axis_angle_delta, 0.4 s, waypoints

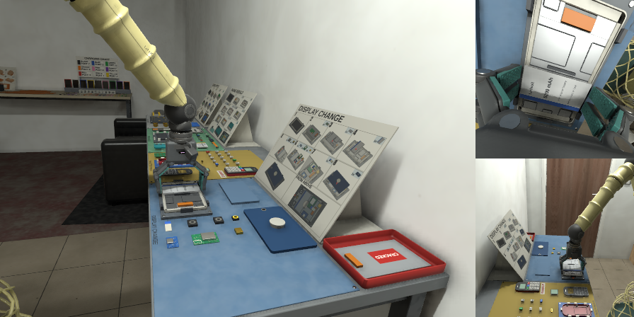R 644 98 19, 0 0 -100, -100 -7 0, 112. Base. Camera 613 -692 354, 23 93 -29, 97 -23 5

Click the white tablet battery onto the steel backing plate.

position: 0.0 0.0 2.3
base: 0.0 0.0 0.0
